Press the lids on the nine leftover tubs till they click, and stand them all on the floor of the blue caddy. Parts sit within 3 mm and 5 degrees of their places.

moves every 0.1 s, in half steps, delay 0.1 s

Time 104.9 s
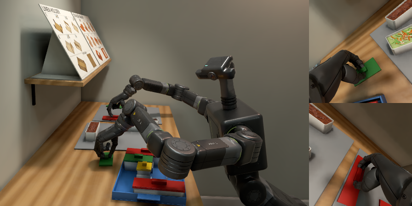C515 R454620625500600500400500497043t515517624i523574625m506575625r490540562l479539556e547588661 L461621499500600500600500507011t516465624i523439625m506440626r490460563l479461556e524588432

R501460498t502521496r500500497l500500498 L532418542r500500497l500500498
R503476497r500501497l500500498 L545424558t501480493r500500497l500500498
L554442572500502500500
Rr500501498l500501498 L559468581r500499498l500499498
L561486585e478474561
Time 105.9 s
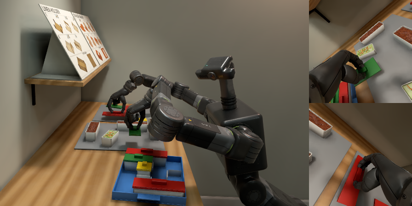C515 R454614624500600500400500497043t515517624i524574625m506574625r490542557l478541551e546585660 L488604537499600500600501505011t515466625i523439625m506440625r490459557l478459552e516571458

L566498588e511446584
R501496498 L564496588501502498500e517448587
L560500583e515466588
L551494569500502500500e520466574
L541498550e522468554
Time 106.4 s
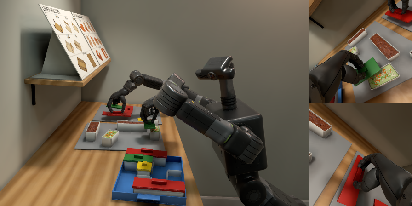C515 R454614625500600500400500497043t515517624i524574625m506574625r490542556l478542551e546585660 L503603560500600500600500503011t515466625i523440625m506440625r490458556l478458551e519556479

L523494525e516478530
R503496497 Le505494510
hold
L500498497
L503500500t500480493m500510496r500499499
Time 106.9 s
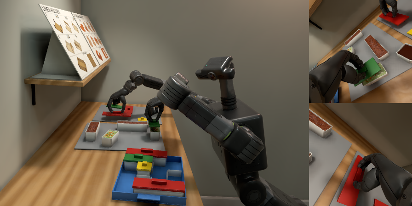C515 R454614624500600500400500497043t515517624i524574625m506574625r490542556l478542551e546585660 L507603565500600499600500503011t515466625i523440625m506440625r490458556l478458551e522552486

L509514508500504500500e503496508
L514528515500508500500e502500515
L512536511e498506514
L507534504
L503528500
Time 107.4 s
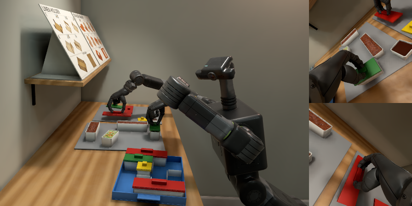C515 R454614625500600500400500497043t515517624i524574625m506574625r490542556l478542551e546585660 L509609567500600499600500499011t515465624i523440625m507440626r490457556l478458551e522552489

L503526497
L503526497
L503534497t503479492
L503534497
L501532499
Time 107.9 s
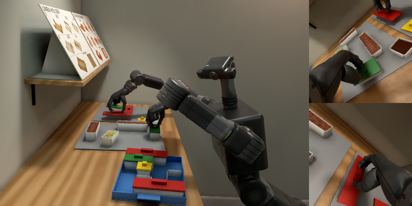C515 R454614624500600500400500497043t515517624i524574625m506574625r490542556l478542551e546585660 L509612567499600501600501500011t514465624i523439625m507440625r490457556l478458551e521554489

L501516499
L503494497e510484501
L503464497e518470497
L503434497e522464496
L505422497e521468494
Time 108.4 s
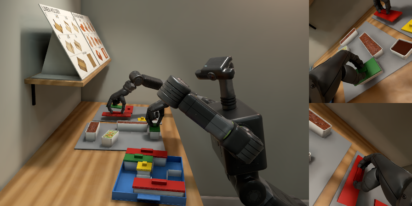C515 R454615625500600500400500497043t515517624i524574625m506574625r490542556l478542551e546586660 L509608567501600499600499499011t515465624i523439625m507440626r490457556l478458551e523551489

L505434497e522468496
L503460497e518476500
hold
hold
hold
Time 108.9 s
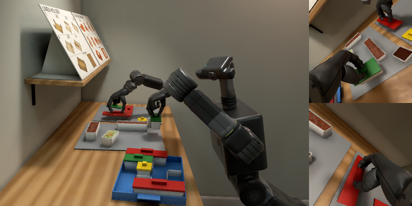C515 R454614625500600500400500497043t515517624i524574625m506574625r490542556l478542551e546585660 L509598567500600499600500499011t515465624i523439625m507440626r490457556l478458551e528545488

hold
hold
R504484477500494500500 L490496478500502500500
R504470453500488500500 L475494456500504500500t501479493m499511495
R504456420500482500500 L461492426500506500500
R505454400500478500500 L456490408500508500500
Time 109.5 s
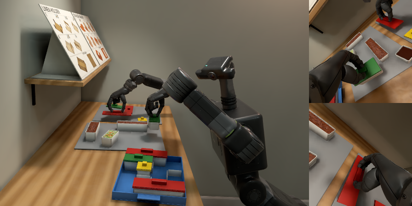C515 R454611621500600500400500493043t515517624i524574625m506574625r490542556l478542551e545584659 L507597563500600499600500498011t515465624i523439625m507440626r490457556l478458551e527545483

R509462388500476500500 L458490396500508500500e498516394
R510476383500474500500 L464488393501508501500e506518393
R510488383500474500500 L472490393500508500500e513522391
R508494382500474500500 L477492389500510500500e521528388
R509498380500472500500e453486451 L484492388500510500500
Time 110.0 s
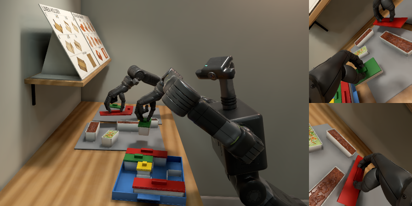C515 R456604593500600500404500472043t515517624i524574625m506574625r490542556l478542551e534580650 L496595538500600500600500491011t515465625i523439625m507440626r490457556l478458551e527550456

R509498380500472500500e454484446 L490492387500508500500
R509496380500472500500 L496494387500508500500
R509498380497474500500 L500496385500510500500
R508498382497474500500 L501496387500510500500
R508498382500474500500e457494428 L504496386500510500500
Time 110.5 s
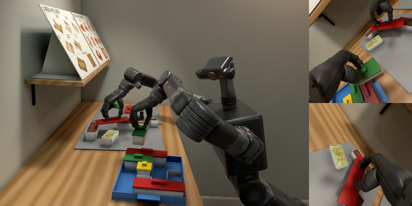C515 R457604562501600500414501450043t515517624i524574625m506574625r490542556l478542551e522577636 L493594509500600500598500483011t515465625i523439625m507440626r490457556l478458551e537559428

R508498382500472500500e460492422 L507496386498508499500
R508498382499472502500e462492416 L511496387498508499500
R508498385499474502500 L511496390500510500500
R510498383499474502500 L510498389500510500500e576546447
R508498385500474500500 L507496389500510500500e572542457
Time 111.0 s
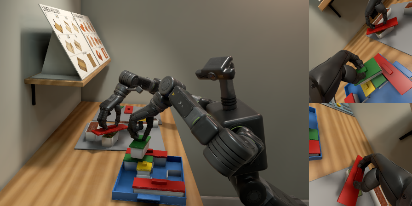C515 R459604531500600500428501430043t515517624i524574625m506574625r490542556l478542551e512575615 L495594479500600500597500474011t515465625i523439625m507440626r490457556l478458551e555573408

R507502386500474500500 L506494391500510500500e567538466
R506522399499476502500 L503496391500508500500
R507548416499480502500 L501496397499508502500
R503574442499486502500 L497496415497508500500
R503582460497490500500 L496496438498506499500
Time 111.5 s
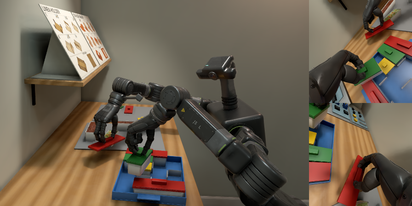C515 R460609503501600501445501417043t515517624i524574625m506574625r490542556l478542551e507578592 L496594450500600501594501467011t515465625i523439625m507440626r490457556l478458551e572583399

R503568481t501521496i498488498m501490498r500501500 L499496467
R504542493499498502500 Lt500479492i499508498
R503516500 L503496503499500502500
R503504503 L503496503
hold
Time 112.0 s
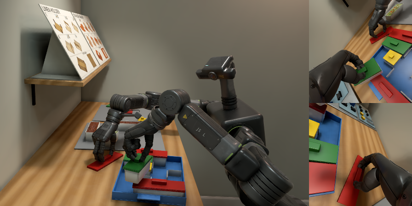C515 R461623497500600500449500414043t515517624i523574625m507574626r490543556l478542551e506586589 L495594442500600500593500464011t515465625i524439625m507440626r490457556l478458551e575585398

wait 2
R503496503t501512498i500494499m500494498
Rt500501500i500499500m500499500
R502494501t500499500i500501500m500501500
R502492501t500499500i500502500m500502500
R503480503t500499500i500502500m500502500e500486494
R503466503t500498500i500503500m500503500e501478493
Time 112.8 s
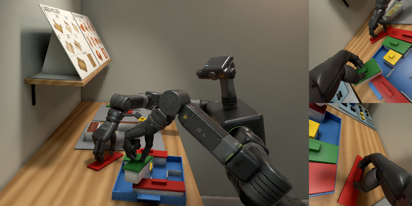C515 R461623497500600500449500414047t515514624i523576625m507576626r490543556l478542551e506586589 L495594442500600500593500464011t514465625i524439625m507440626r490457556l478458551e575585398

R500448503t500493500i500508500m500508500r500499502l500499501e503470487
R502436501t500491500i500511500m499511500r500498506l501498505
R503442503r500499504l500498504
R504458501r500497504l501498504
R502476501r500498504l501499504
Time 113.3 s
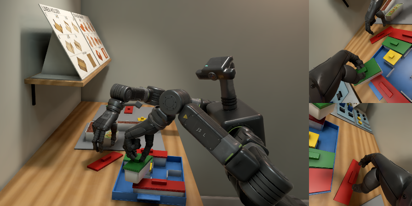C515 R461611498500600500449500414066t514506625i523587626m506587626r490542560l478540554e507579587 L495594442500600500593500464011t514465625i524439625m507440626r490457556l478458551e575585398

hold
Rl500501503
Rr500500502l500500502
Rr500501502
hold
R502498504
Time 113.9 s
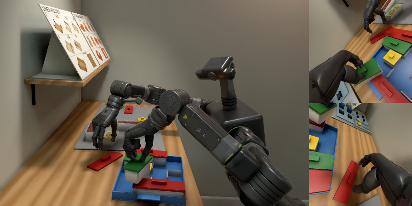C515 R461608497500600500449500414069t515505624i523588625m506588626r490540566l479539560e507578587 L495594442500600500593500464011t514465625i524439625m507440626r490457556l478458551e575585398

R502498507
hold
hold
hold
B500497503
B498488511
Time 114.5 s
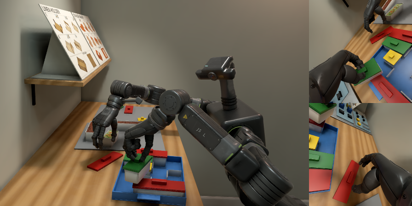C515 R461609498500600500449500414069t515505624i523588625m506588626r490540566l479539560e507578587 L495594442500600500593500464011t514465625i524439625m507440626r490457556l478458551e575585398

B496474523
B495460535
L503490511 B494449545
B494441551
B494438554
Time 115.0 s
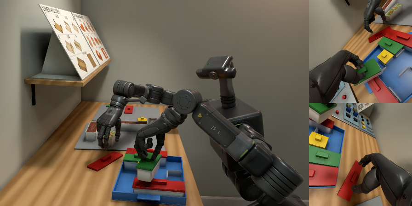C515 R466608499500600500457500410069t515505624i523588625m506588626r490540566l479539560e504578593 L505594446500600500596500473011t514465625i524439625m507440626r490457556l478458551e589585411

B494439554
B494444550
B494452543
B496463532
B497477520
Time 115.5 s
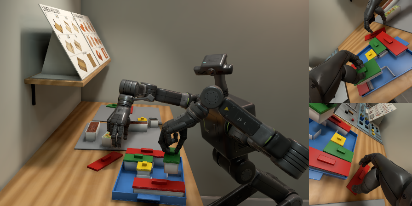C515 R475608504500600500474500403069t515505624i523588625m506588626r490540566l479539560e496578602 L524594459500600500600500491011t514465625i524439625m507440626r490457556l478458551e613585439

L502498499
hold
hold
hold
hold
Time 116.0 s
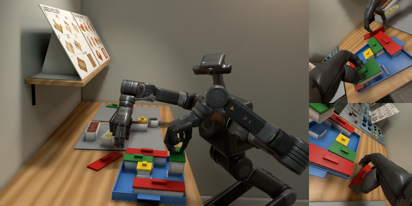C515 R477609504500600500478500403069t515505624i523588625m506588626r490540566l479539560e494578603 L527595461500600500600500494011t514465625i524439625m507440626r490457556l478458551e617585445

R501496509 Lt502479492i498509496
hold
hold
hold
hold
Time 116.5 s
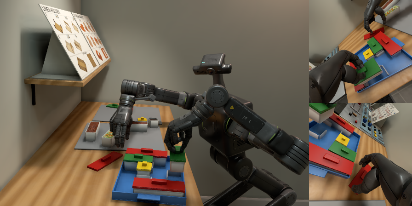C515 R477609505500600500478500403069t515505624i523588625m506588626r490540566l479539560e494578604 L527594462500600500600500494011t515465625i523439625m507440626r490457556l478458551e616585445

R498498527500506500500t500501500i500499500m500499500 L503512501498500501500
R492498553500512500500t500505500i500495500m500495500 L505524497496500500500
R485498584500520500500 L504520500
R483498604500524500500t500505500i500495500m500495500 L502506503
R480498614500528500500t500504500i500496500m500496500e488492605
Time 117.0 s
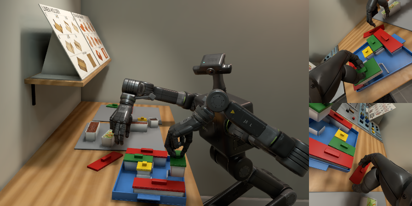C515 R476609514500600500470500405061t515508624i523584625m506584626r490540566l479539560e491578613 L528598461500600498600500494011t515465625i523439625m507440626r490457556l478458551e618587445

R478498616500528500500t501500500i501500500m500499499e496490607
R480498614500528500500t501505500i500497500m500497499r500500499l500500499
R480500614502528499500t500501500i500499500m500499500r500500499l501500500
R480498614502528499500t500505500i500497500m500497500
R480498614500528500500t499500500i500501500m500500501r500500501e519504594 Li499508497
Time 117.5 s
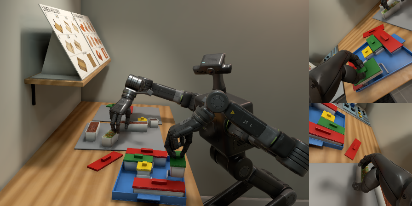C515 R470609543500600500447499415052t515513624i523580625m506580625r490540566l479539559e490577641 L528598461500600498600500494011t515465625i523439625m507440626r490457556l478458551e619587445

R480498612500528500500i500501500m500501500e525502592
R479498613502528499500t500499500i500501500m500501500e529504588
R480498614502526499500e533506583
R480500614502526499500
R480500614502528499500 L501496502
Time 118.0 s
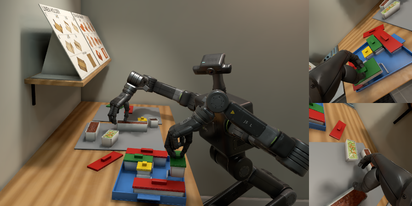C515 R464609572500600500428499431052t515513624i524580625m506580625r490540566l479539560e497578665 L528598461500600498600500494011t515465625i523439625m507440626r490457556l478458551e619587445

R480498614500528500500
R480498614500528500500
R480500614500528500500
R480500614502528499500e549514559
R479500613502528499500e552510555
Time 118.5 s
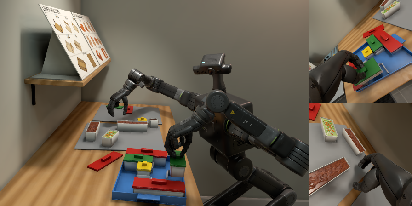C515 R459609601500600499413499451052t515513624i524580625m506580625r490540566l479539560e509583684 L528598461500600498600500494011t515465625i523439625m507440626r490457556l478458551e619587445

R480498612500528500500
R480502614500528500500
R480504612500528500500
R479504613502528499500
R480504612502528499500 Lt500480492i499508498m499512494
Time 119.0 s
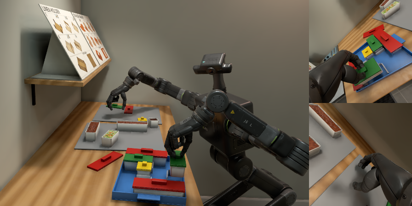C515 R453610630500600499403500474052t515513624i524580625m506580625r490540566l479539560e522588697 L528598461500600498600500494011t515465625i523439625m507440626r490457556l478458551e619587445

R481506613501528502500
R480508612501528502500
R480510612500528500500
R480510612500528500500
R479510613501528502500
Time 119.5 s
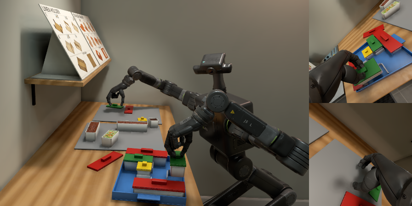C515 R448613659500600499400500499052t515513624i524580625m506580625r490540566l479539560e532592703 L528598461500600498600500494011t515465624i523439625m507440625r490457556l478458551e619587445

R480510612503528501500
R483510608502526499500
R486508590500522500500
R490506566501516502500
R495500535501510502500
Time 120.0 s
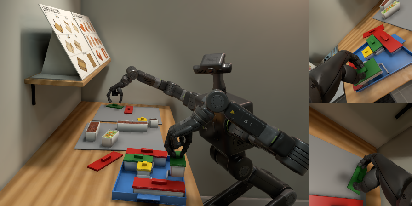C515 R443616686501600499402501522052t515513624i524580625m506580625r490540566l479539560e537593706 L527598461500600498600500494011t515465624i523439625m507440625r490457556l478458551e619587445

hold
hold
hold
R502498499
hold
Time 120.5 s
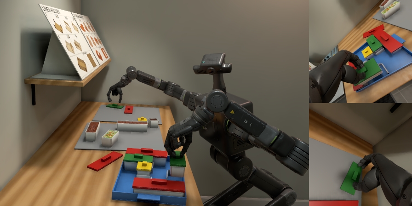C515 R442616691500600500403500526052t515513624i524580625m506580625r490540566l479539560e537593706 L527598461500600498600500494011t515465624i523439625m507440625r490457556l478458551e619587445

R502498499
R501498497
hold
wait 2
L502514503503502501500
L503532505
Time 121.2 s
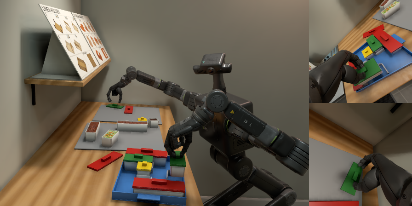C515 R442616690500600500403500526052t515513624i524580625m506580625r490540566l479539560e537593706 L527598461500600498600500494011t515465624i523439625m507440625r490457556l478458551e619587445

L502548503503502501500
L503550501
L503544501
L503530501
L503518501
